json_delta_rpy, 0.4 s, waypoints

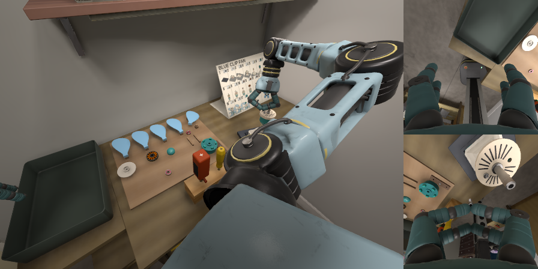R 124 -640 1016, -7 33 -94, -98 -20 0, 0, tips 19 -8 109, 19 8 109, -19 7 108, -19 -6 108. L 509 46 1079, 0 0 -100, 0 -100 0, 112, tips 19 66 131, 19 -66 131, -19 -66 131, -19 66 131. Base. Head -62 45. Camera 91 -74 1401, 33 -62 -71, -88 -47 0

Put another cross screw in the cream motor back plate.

{"right": {"position": {"x": -32.6, "y": -54.2, "z": 36.5}, "rotation": {"roll": 0.0, "pitch": 0.2, "yaw": -17.3}, "thumb": {"thumb_x": 0.0, "thumb_y": 0.9, "thumb_z": -0.5}, "index": {"index_x": 0.0, "index_y": -4.0, "index_z": -2.7}, "middle": {"middle_x": 0.0, "middle_y": -1.0, "middle_z": -1.1}, "ring": {"ring_x": 0.0, "ring_y": 1.7, "ring_z": -1.2}}, "left": {"position": {"x": 0.0, "y": 0.1, "z": 0.5}, "rotation": {"roll": 0.0, "pitch": -0.1, "yaw": 0.0}}, "base": {"forward": 0.5, "left": 0.6, "turn_left": 0.0}}
